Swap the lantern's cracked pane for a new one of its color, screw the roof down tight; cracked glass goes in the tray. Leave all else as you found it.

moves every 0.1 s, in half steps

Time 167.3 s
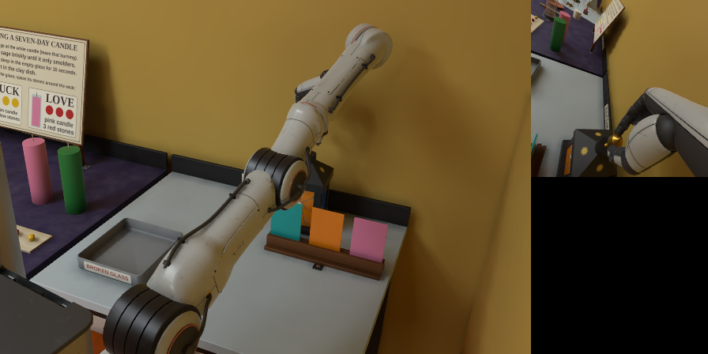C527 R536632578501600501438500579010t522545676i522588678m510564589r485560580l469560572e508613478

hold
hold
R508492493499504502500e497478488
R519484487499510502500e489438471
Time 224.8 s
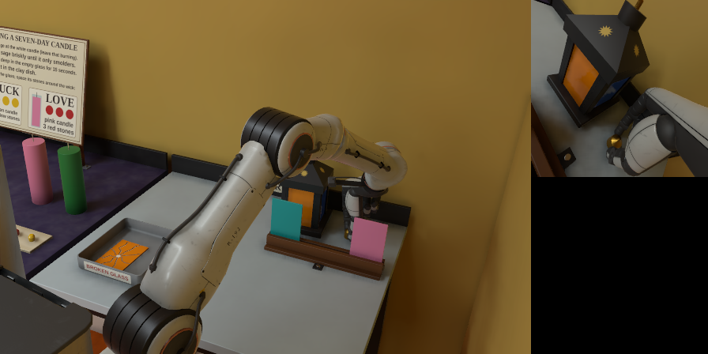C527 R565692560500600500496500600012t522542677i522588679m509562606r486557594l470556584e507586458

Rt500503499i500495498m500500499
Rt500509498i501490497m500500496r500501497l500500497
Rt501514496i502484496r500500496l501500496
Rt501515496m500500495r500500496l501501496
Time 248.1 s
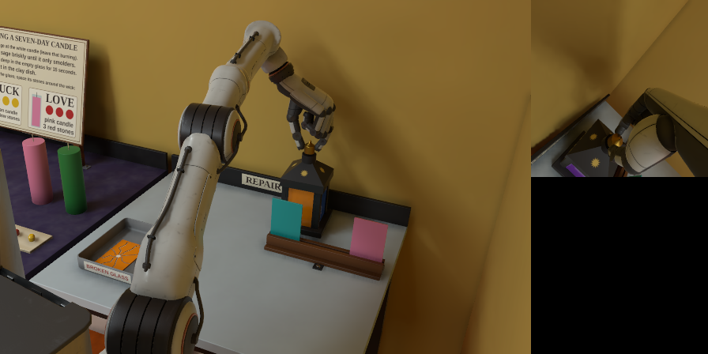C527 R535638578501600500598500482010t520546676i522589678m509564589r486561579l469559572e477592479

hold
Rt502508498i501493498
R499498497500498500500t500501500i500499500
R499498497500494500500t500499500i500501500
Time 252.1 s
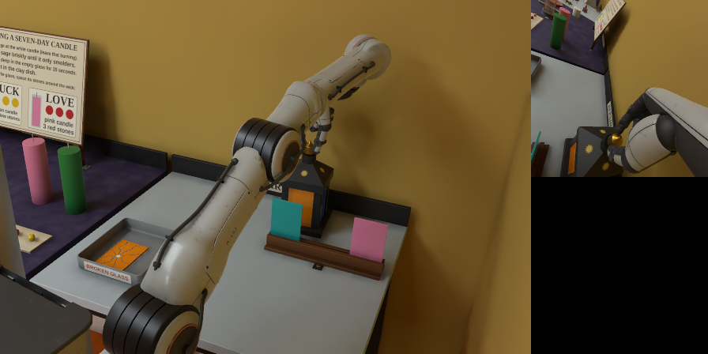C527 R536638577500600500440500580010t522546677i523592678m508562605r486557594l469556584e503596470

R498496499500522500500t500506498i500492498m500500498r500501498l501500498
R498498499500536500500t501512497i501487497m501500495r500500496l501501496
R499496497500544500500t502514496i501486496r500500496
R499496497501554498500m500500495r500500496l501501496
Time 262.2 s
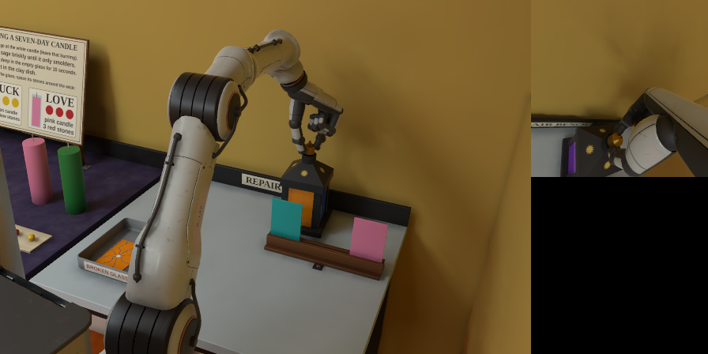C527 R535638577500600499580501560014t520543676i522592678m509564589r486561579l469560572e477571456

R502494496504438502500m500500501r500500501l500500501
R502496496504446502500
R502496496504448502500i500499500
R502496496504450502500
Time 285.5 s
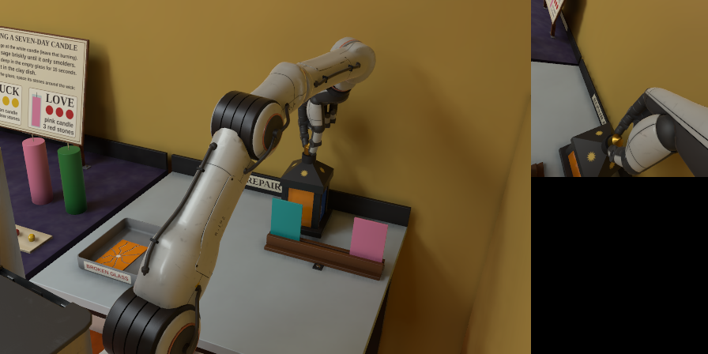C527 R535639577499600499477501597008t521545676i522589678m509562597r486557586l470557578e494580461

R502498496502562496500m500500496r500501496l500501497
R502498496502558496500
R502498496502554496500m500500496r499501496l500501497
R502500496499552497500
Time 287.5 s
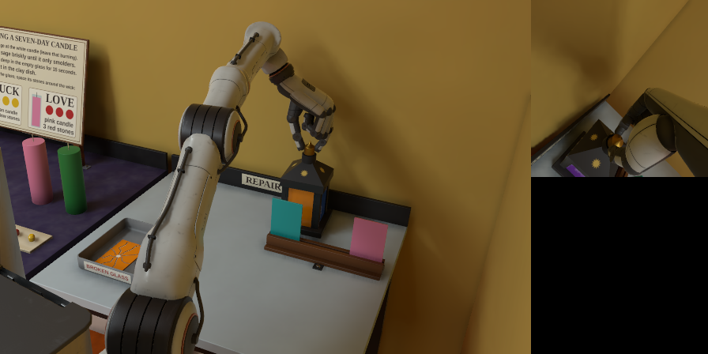C527 R536638578501600500598499482010t520545676i522588678m509564589r486560580l469560572e477592479

R497500497499500502500
hold
hold
R499500497t501508498i501492498
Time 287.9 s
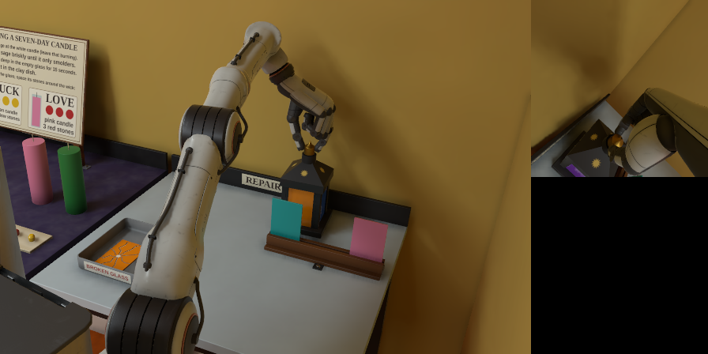C527 R536638578501600500598499482010t520545676i522588678m509564589r486560580l469560572e478593480

R499500497499498502500t500501500i500499500
R500500496500494500500t500499500i500501500
R500500496502486501500t500498500i500501500
R500498496502468501500t500498500i500502500
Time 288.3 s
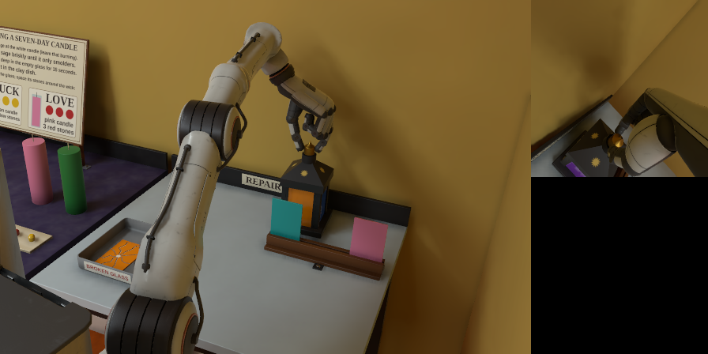C527 R535639578500600500600500490013t520543676i522591678m509564589r486560580l469560572e477590477

R502498496500452500500t500497500i500502500
R500496496502438501500
R500496496504426502500m500499502r500499501l500499501
R501494494504422502500t501499500i500501500m500497505r500500505l501497504
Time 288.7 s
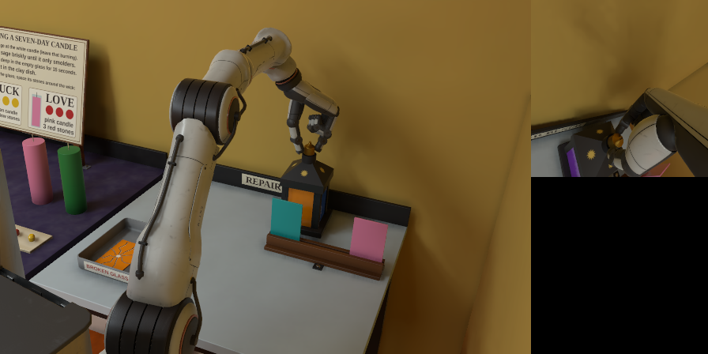C527 R535639578500600498595501532016t520540676i522592678m509564590r486560580l469560573e477576464

R502494495504422500500m500499505r500499505l502496506
R502496496504426500500m500499510r500498510l500499506
R502494496505436502500l500499503
R502494496505444502500m500500505r500499507l500500502
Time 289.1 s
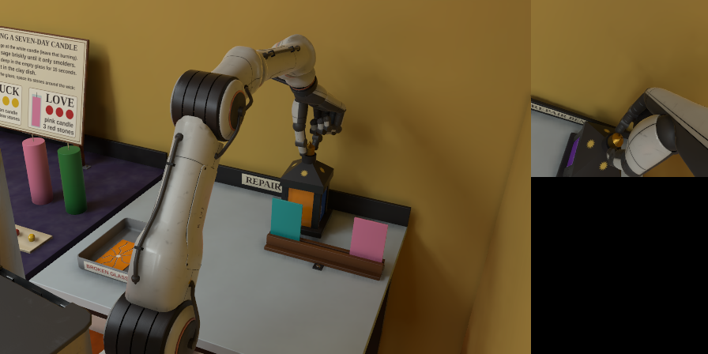C527 R535639578500600498560501580016t521540676i522594678m509561600r486557591l469556580e479570454

R502494496504450502500m500500503l501500502
R502496496504450502500m499500503l501500502
R502496496504452502500m499500503l501500502
R502496496504452502500m500501503l500500503
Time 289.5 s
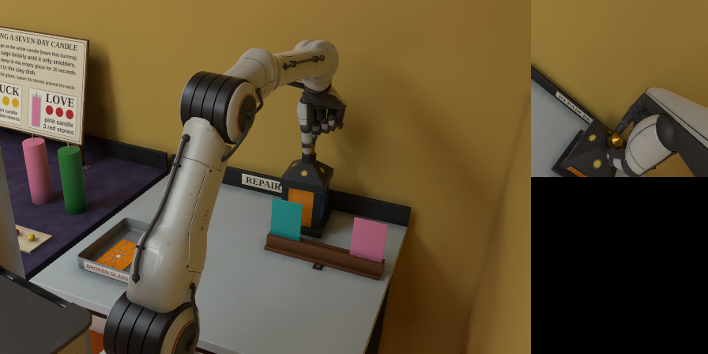C527 R535639577501600499527501596016t521540676i522594678m509561603r486557594l470556582e483570452

R501496498504450502500
R501496498503448503500l500500502
R501496498501444503500l501499501
R502496496501440503500
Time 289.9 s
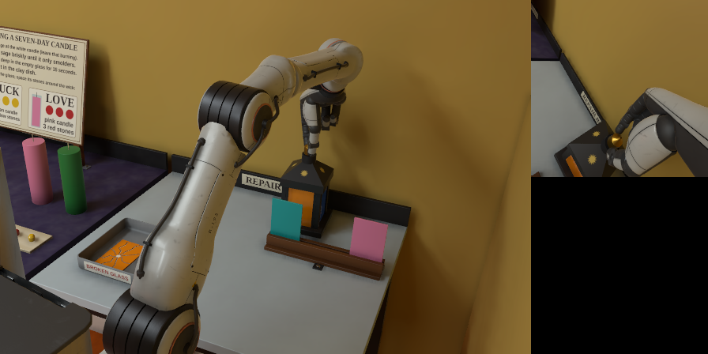C527 R536639577501600499486501599016t521540676i522594678m509562605r486557594l470556585e489575456

R502498496501438503500
R502498496501440503500
R502498496501452503500
R500498496501460503500
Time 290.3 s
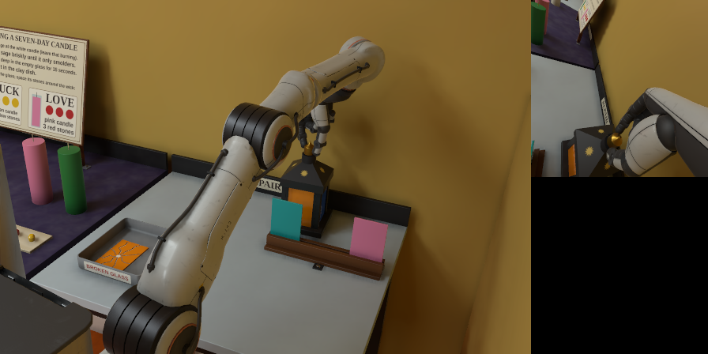C527 R536639577501600500448500585016t521540676i522594678m509562605r486557594l470555585e499587465

R499496497499466502500
R499498497499480502500
hold
hold
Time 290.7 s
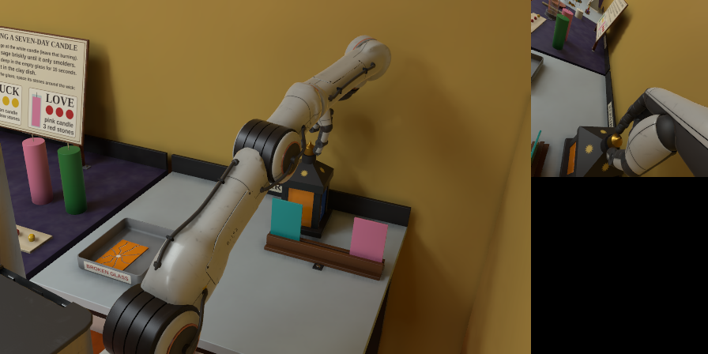C527 R536638577500600500438500578016t521540676i522594678m509562605r486557594l470555585e503596471

hold
R501500498t501502501i500496500
R501500498498502499500t501504501i500494500
Rt500504500i500494500
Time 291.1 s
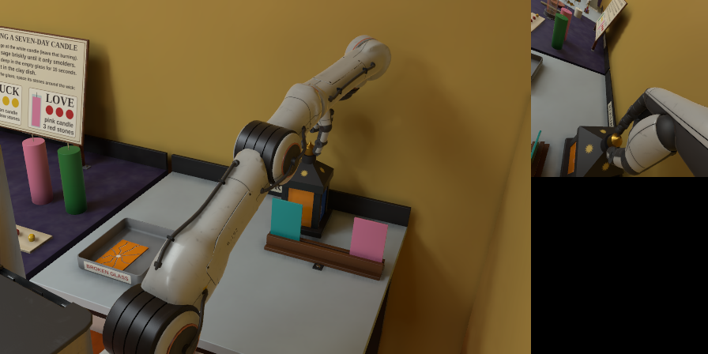C527 R536639577500600500438500579012t521543677i522591679m509562605r486557594l470555585e503597471

Rt500506500i500499500
Rt500506499i500500499
R500498496500502500500t500503499i500494498
R500498496500504500500t500507498i501487497m500500497r500500497l500501497
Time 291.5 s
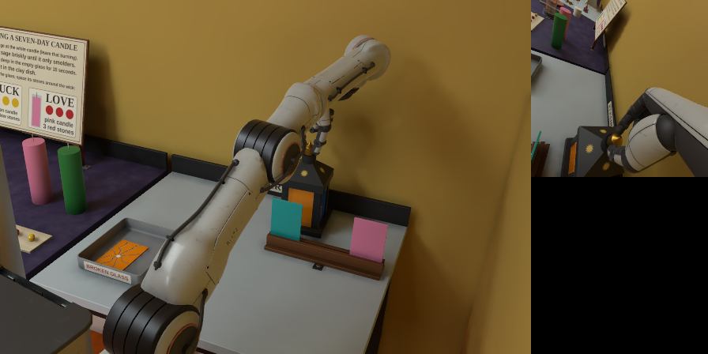C527 R536639577500600499439501579010t521545677i522591678m509562605r486557594l470555585e503597471

R499498497500508500500t501512496i502482495m500499495r500500496l501500496
R500498496500522500500t502514496i503481495r500500496l501501496
R500498496502538501500i503483495m500500495r500500496l501501496
R500498496503548499500m500500495r500500496
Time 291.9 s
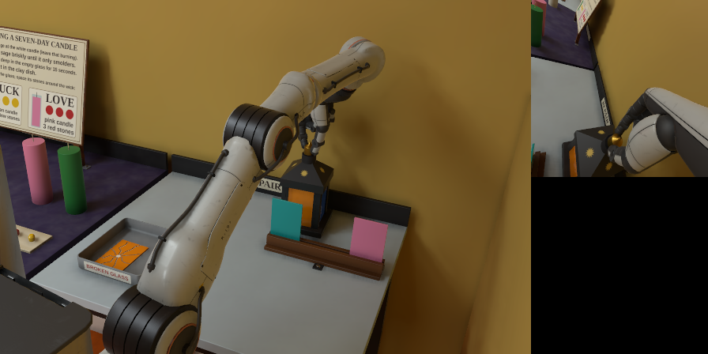C527 R536639577499600499457500590008t520546676i522589678m509562599r486557588l470557579e499587466

R500498496501556498500r500501496l500501497
R499498497499562497500m500500496r500501496l500501497
R499500497501562498500m500500496r499501496l500501497
R500500496501558498500
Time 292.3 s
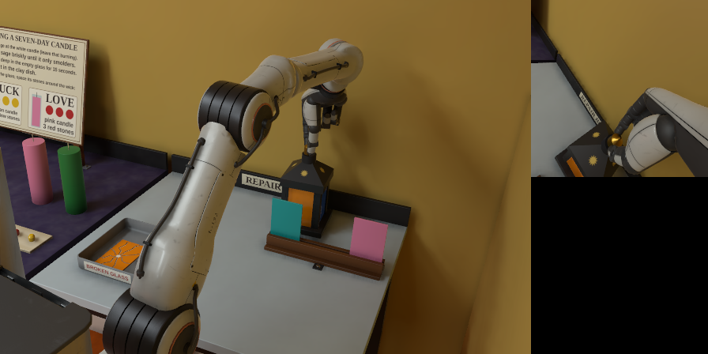C527 R536639577498600500501500600008t520546676i522589678m510562594r486558583l470558575e489575456

R500500496501554498500t503514496m500500496r499501497l500501497
R499500497500552496500
R499500497500550496500m500501497r500502498l500501498
R499500497499548497500
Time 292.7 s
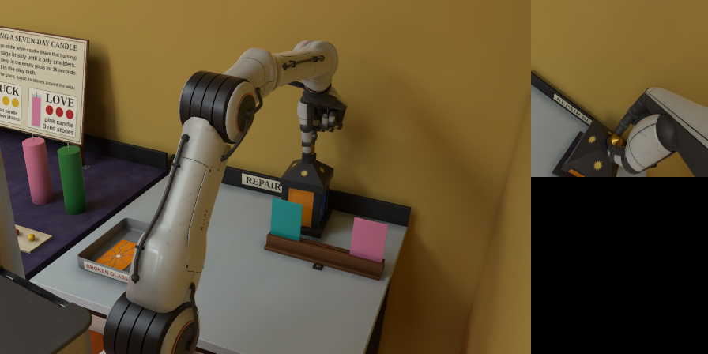C527 R536638577499600500539500592009t521545676i522588678m510563590r486559580l469559573e483570452

R500500496498548499500m499502499r500502499
R501500498498550499500
R501500498499554497500
R499500497497562497500
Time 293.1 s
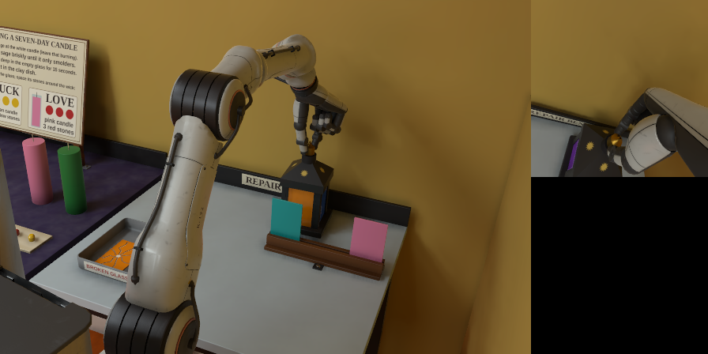C527 R536638578499600501572500570010t522545676i522588678m509564589r486561580l469559572e479569453

R499500497496572498500
R498500499496580498500
R498500499497580497500
R498500499497576497500
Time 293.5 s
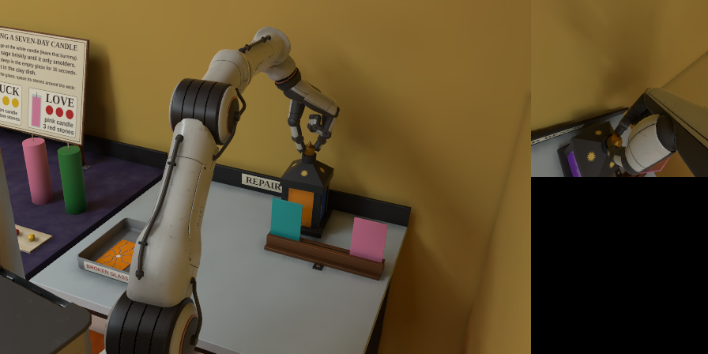C527 R536638578500600501598500519010t521545676i522588678m509564589r486561580l469559572e476576464

R500500500498566499500
R500500500497556501500
R498500499497538501500
R498500499497518501500
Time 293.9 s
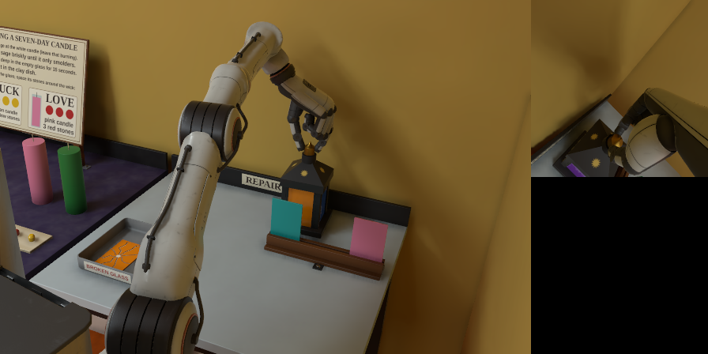C527 R536638578500600501599500484010t519545676i522588678m509564589r486561580l469559572e478590478

Rt505515496i502485496r500501499
R499500497498500499500
hold
hold
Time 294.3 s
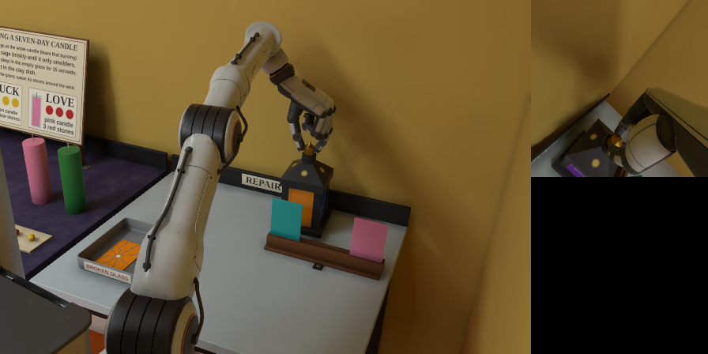C527 R536638578500600500598500482010t521545676i522588678m509564589r486561579l469559572e478592479

Rt502508498i501492498
Rt499500500i500499500
R501500498500494500500t500499500i500501500
R502500496500484500500t500498500i500501500
R501500494499468502500t501498500i500502500
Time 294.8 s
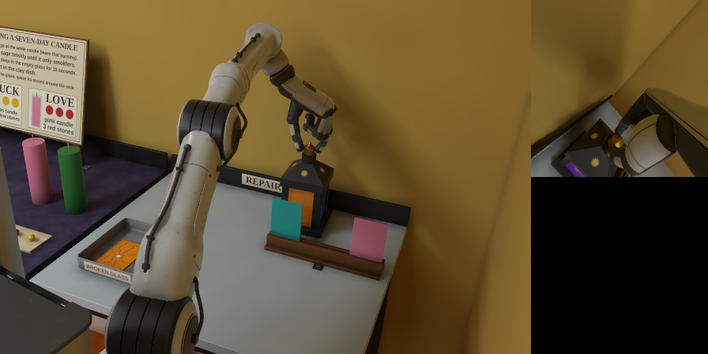C527 R536639578500600500599500488013t520543677i522590679m509564589r486561579l469559572e477590477

R500496496502452501500t500498500i499503500
R500494496504436502500t500497500i500504500
R500494496504424502500m500500501r500500501l500500501
R502496495504422500500m500501505r500499502l500499502
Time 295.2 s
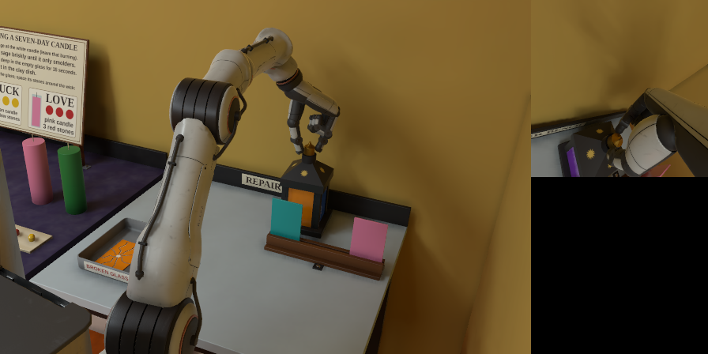C527 R535639578499600498594501533018t520539677i522594679m509564589r486561580l469559572e477576463

R502496496504422500500t501500500i499500499m500498509r500497508l501497507
R502494496504428502500m500498511r500498505l501498505
R502494496505436502500r500498509l501498507
R502494496506444501500m500501505r500499507l501499506
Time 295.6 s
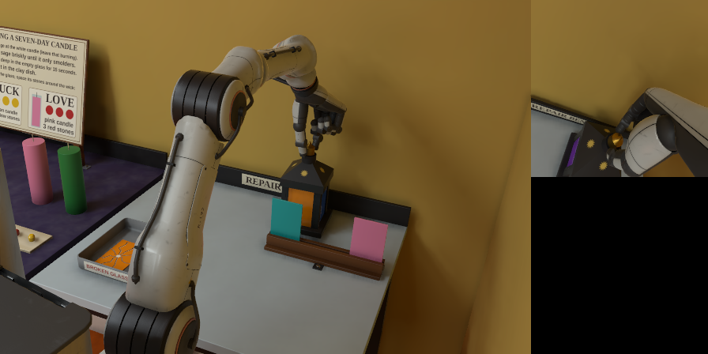C527 R535639577500600499559501581017t521539677i521594678m509562601r486558589l469556581e479570454

R502494496504450500500i500499500m500500503r500499506
R502496496504452502500m500500503
R502498496503452503500r500500501l500500501
R502496496501452503500m500500502
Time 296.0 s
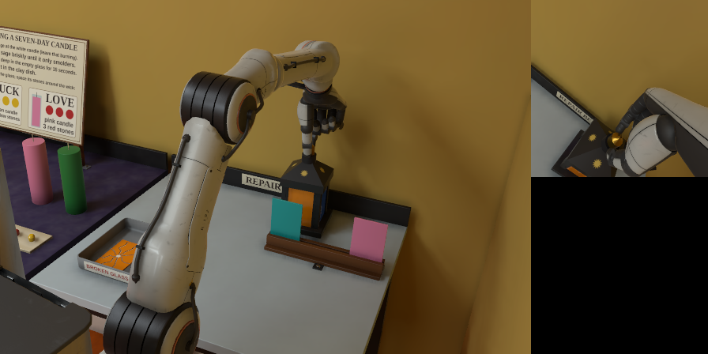C527 R536639577500600499526501597017t521539677i522594678m509562604r486557593l470556584e483570452

R501494498502450501500
R501496498504448502500
R500498496503444503500
R500496496501440503500
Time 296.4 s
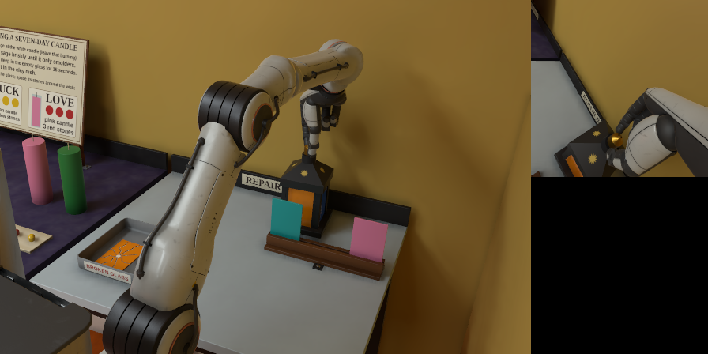C527 R536639577501600500491500600017t521539677i522594678m509562605r486557593l469556584e489575456

R502496496501436503500
R501498498501442503500
R501498498499452502500
R499496497498460504500
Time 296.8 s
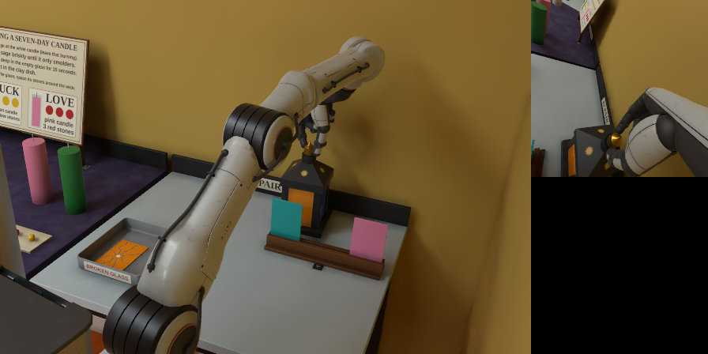C527 R536639577501600500447500585017t521539677i522594678m509562605r486557593l469556584e499587465

R500498496498468504500
R500500496499482502500
hold
hold
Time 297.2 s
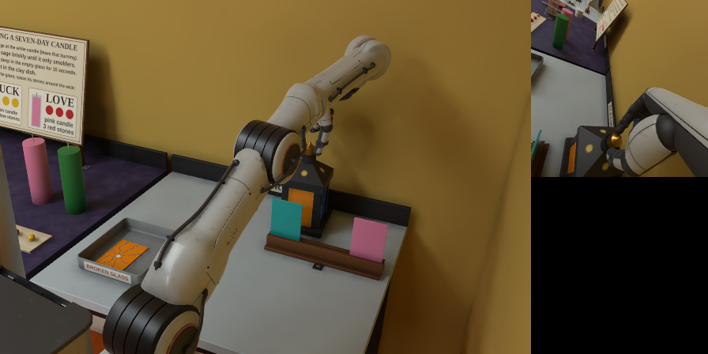C527 R536639577500600500438500578017t521539677i522594678m509562605r486557593l469556584e503597471

hold
Rt501504500i500497500
R499500497500502500500t500505500i500496500
Rt500505500i500496500
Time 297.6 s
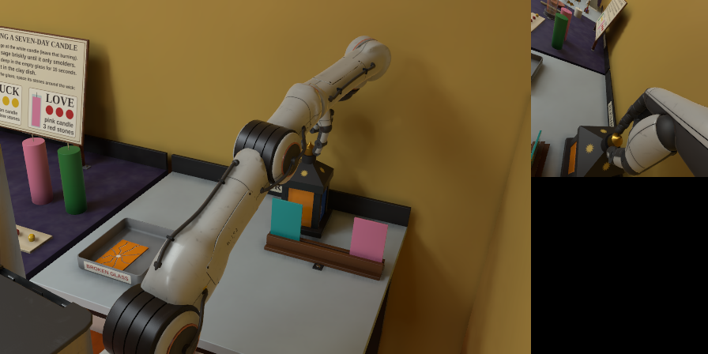C527 R536639577500600500439500579012t521543677i522592678m509562605r486557593l469556584e503597471

Rt500504500i499500500
Rt500504500
R500498496500502500500t500502499i500497499
R500498496500504500500t500505498i501492498m500500498r500500498l501500498
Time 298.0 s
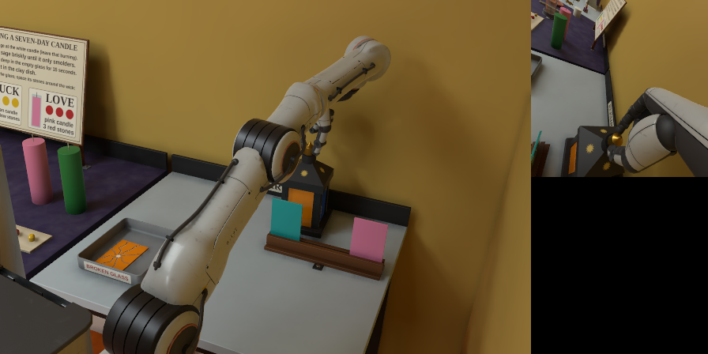C527 R536639577500600499439500580010t521545677i521592678m509562605r486557593l469556584e503596470

R499498497500508500500t501508497i502489497m500499495r500500496l501501496
R499496497500522500500r500500496
R499496497500538500500t501508498m500500495r500500496l501501496
R500496496501548498500i501491498m500500495r500500496l501501497
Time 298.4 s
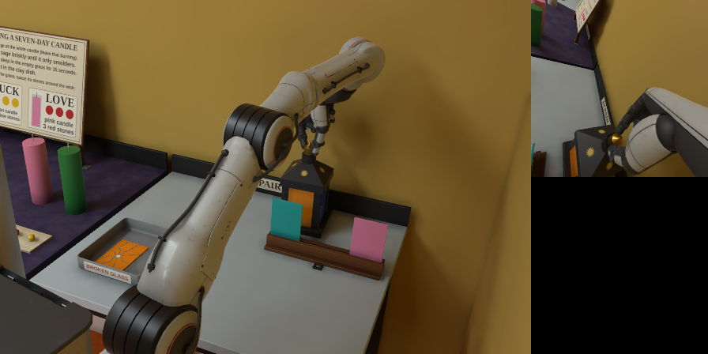C527 R536639577499600499453501588008t521546676i522590678m509561600r486557589l470557580e499587466

R499496497501556498500t502508498r500500496l501501497
R499498497501562498500m500500496r499501496l500501497
R500498496501562498500m500500496r499501496l500500497
R499498497502558496500m500500496r500501496l500501497
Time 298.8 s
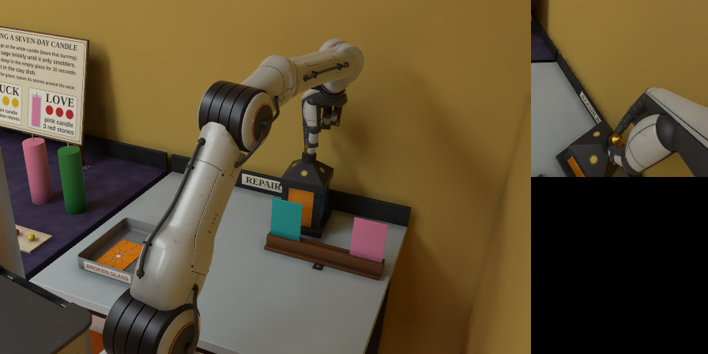C527 R536639577498600499501501600008t521546676i522590678m510562594r486558583l470558575e490575456

R501498498502556496500m500501496r500501496l500501497
R501498498502552496500
R501498498499550497500m500502498r499502498l500501498
R499498497499548497500
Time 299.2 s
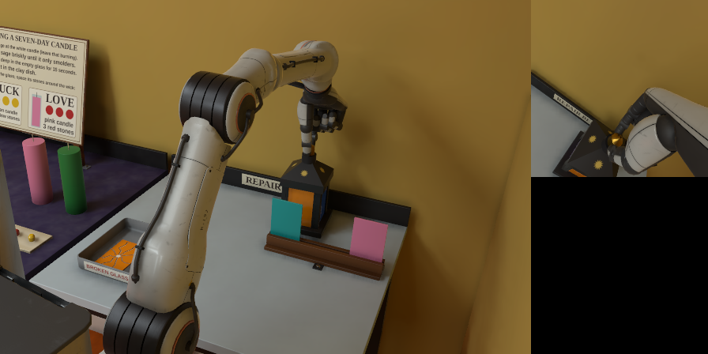C527 R536639577498600500535500594009t522545676i522590678m510563590r486559580l469559573e483570452

R502500496499548497500
R502500496499550497500
R501498498499556497500
R501498498499562497500
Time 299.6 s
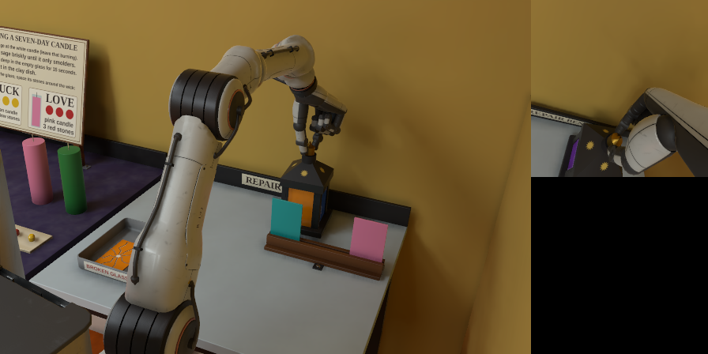C527 R536639577499600501572500569010t522545676i522589678m510564590r486560580l469560572e478569453

R501500498498572499500
R500498500498572499500
R500498500496542498500
R501498498496514498500
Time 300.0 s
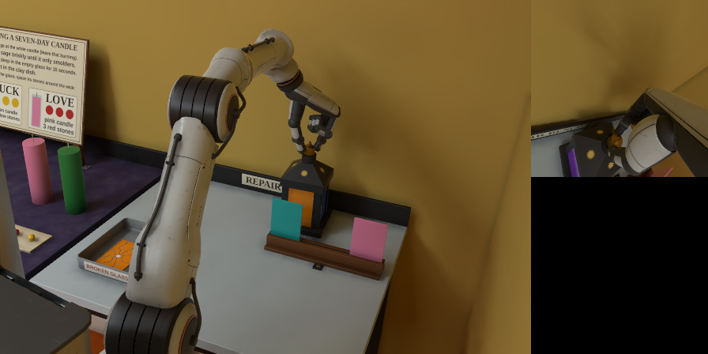C527 R535639578499600501593500536010t520545676i522589678m510564590r486560580l469560572e476574461

Rt504509498m500500499r500501499
hold
Rt502506499i500496499r500501500
Rt500502500i500499500m500500501r500499500
R501498498500498500500t499500500i500501500
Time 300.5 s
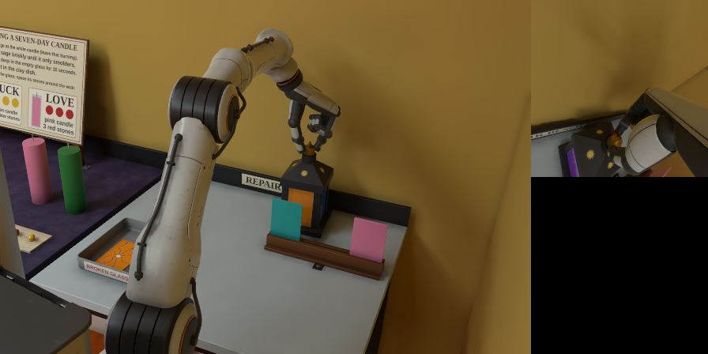C527 R536639578500600500594500535011t521544677i522589678m510564589r486561579l469560572e476574461

R501498498500492500500t499499500i500502500
R500500496500480500500t500498500i500502500
R500500496502456501500i500502500
R500498496502438501500i500501500
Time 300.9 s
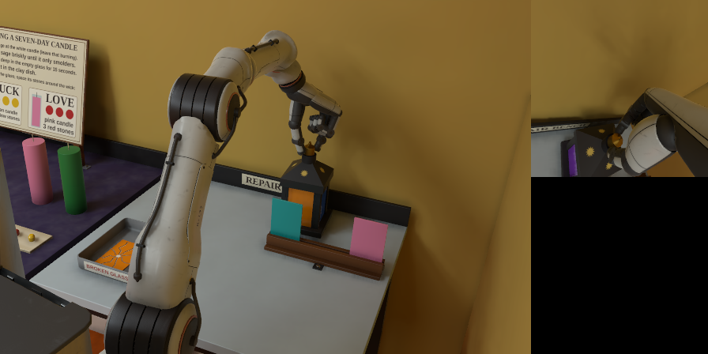C527 R536639578500600499586500551014t520542677i522591678m510564590r486560579l469560572e477572458

R500494496502438501500t501498500m500498504r500500504l500499502
R502496496504444502500i500501500m499500506r500499505l501497507
R502496496504452502500i499501500m499499505r500498510l501498505
R502496496504460502500i499501500m499499510l501498508
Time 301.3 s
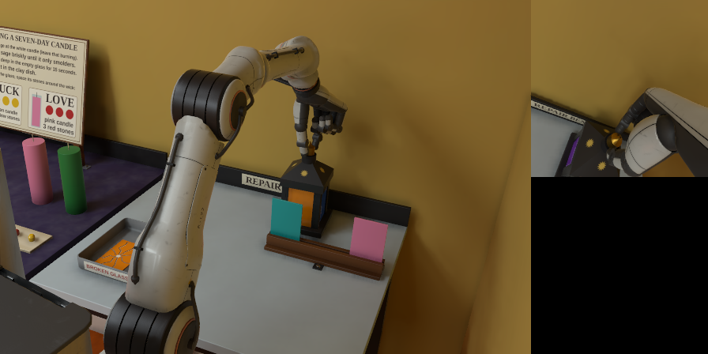C527 R536639577500600499557500582017t521540677i522593678m509563595r486558585l469557577e480569452

R499496497502478501500m500499509r500500505
R499496497502494501500r500500503l501499505
Rm500500503r500500503
Rm500501502l500500502
